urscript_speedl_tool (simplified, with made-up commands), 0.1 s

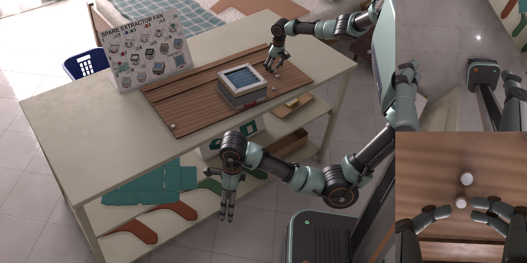R 361 1179 1584, 0 100 0, -80 -1 -60, 26, tips 0 -22 129, 12 21 130, -12 21 130. L 82 1021 708, 0 100 0, 20 0 98, 126, tips 0 75 145, 12 -74 147, -12 -74 147. Base. Camera 1214, -1 71 70, 100 2 0

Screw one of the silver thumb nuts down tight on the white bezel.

right: speedl(in_tool([-0.003, 0.002, 0.048, 0.00, 0.00, 0.00]), a=5)
right: rq_move(201)
right: set_thumb([0.000, 0.000, 0.000])
right: set_index([0.000, 0.000, 0.000])
right: set_middle([0.000, 0.000, 0.000])
left: speedl(in_tool([0.000, 0.000, 0.000, 0.00, 0.00, 0.00]), a=5)
left: rq_move(0)
left: set_thumb([0.000, 0.000, 0.000])
left: set_index([0.000, 0.000, 0.000])
left: set_middle([0.000, 0.000, 0.000])
set_base([0.000, 0.000, 0.00])
